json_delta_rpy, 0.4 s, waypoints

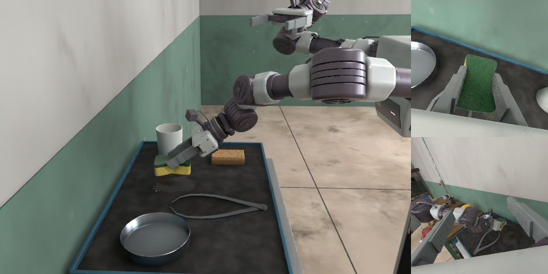R 489 2 453, 63 77 -7, 77 -63 4, 104. L 758 193 119, 82 8 -57, 10 -100 0, 47. Camera 614 1030 541, 5 -92 -39, -100 -5 -1

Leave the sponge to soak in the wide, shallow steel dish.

{"right": {"position": {"x": -0.3, "y": 0.4, "z": 0.0}}, "left": {"position": {"x": 10.8, "y": -9.4, "z": -12.1}, "grip": 0.44}}
